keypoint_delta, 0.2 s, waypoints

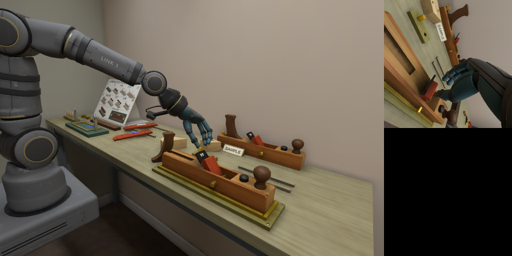R 34 201 561, 36 86 -35, 71 -1 70, 23, tips 13 21 105, 18 57 106, 3 57 106. Base. Camera 335, 1 27 96, 100 -3 0

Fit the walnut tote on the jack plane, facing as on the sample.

R500485524450509495492507495t500492499i500508499m500509499 B500500500
